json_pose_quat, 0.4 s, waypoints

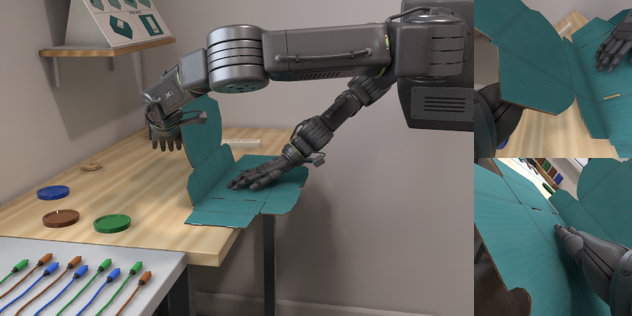R 446 -49 747, 18 12 -98, 81 54 21, 28, tips 46 87 63, 23 123 77, 4 132 79, -15 125 78, -34 105 68. L 607 97 861, -1 -4 -100, -48 88 -3, 24, tips 46 -88 62, 23 -120 82, 4 -129 86, -15 -121 82, -34 -104 70. Base. Camera 19 1153 1221, 37 -89 -28, -93 -38 -3
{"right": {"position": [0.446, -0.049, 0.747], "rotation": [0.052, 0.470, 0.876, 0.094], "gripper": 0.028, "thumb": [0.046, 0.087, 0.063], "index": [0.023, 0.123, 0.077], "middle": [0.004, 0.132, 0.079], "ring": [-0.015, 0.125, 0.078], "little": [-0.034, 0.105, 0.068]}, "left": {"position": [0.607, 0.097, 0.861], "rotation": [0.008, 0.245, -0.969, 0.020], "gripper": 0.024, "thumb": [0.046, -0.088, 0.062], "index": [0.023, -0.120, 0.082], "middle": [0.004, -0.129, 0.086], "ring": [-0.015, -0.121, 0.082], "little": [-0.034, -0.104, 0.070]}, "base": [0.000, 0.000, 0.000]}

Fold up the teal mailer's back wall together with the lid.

{"right": {"position": [0.443, -0.049, 0.737], "rotation": [0.036, 0.468, 0.880, 0.069], "gripper": 0.012, "index": [0.024, 0.115, 0.087], "middle": [0.008, 0.121, 0.093], "ring": [-0.016, 0.113, 0.091], "little": [-0.034, 0.103, 0.072]}, "left": {"position": [0.547, 0.095, 0.877], "rotation": [0.123, 0.191, -0.972, -0.053], "gripper": 0.025, "thumb": [0.048, -0.087, 0.062], "ring": [-0.015, -0.122, 0.082], "little": [-0.034, -0.105, 0.070]}}
